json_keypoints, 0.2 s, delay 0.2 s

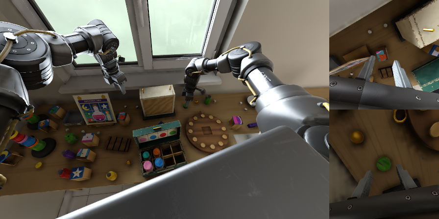R 576 -364 60, 0 0 -100, -91 42 0, 55. L 637 41 262, 0 0 -100, -82 -58 0, 42. Base. Head -20 54. Camera 118 -25 726, 55 -20 -81, -34 -94 0
{"right": {"points": [576.6, -364.8, 179.6, 610.5, -379.9, 59.4, 542.1, -348.6, 59.7]}, "left": {"points": [636.7, 41.3, 382.1, 611.8, 23.3, 262.1, 662.2, 58.8, 262.1]}, "base": [0.0, 0.0, 0.000], "head": [-0.352, 0.949]}

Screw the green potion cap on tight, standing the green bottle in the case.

{"right": {"points": [576.5, -365.5, 133.9, 610.7, -380.6, 13.8, 542.3, -349.2, 14.0]}, "left": {"points": [637.2, 41.4, 381.9, 612.2, 23.4, 261.9, 662.6, 58.9, 261.9]}, "head": [-0.350, 0.949]}
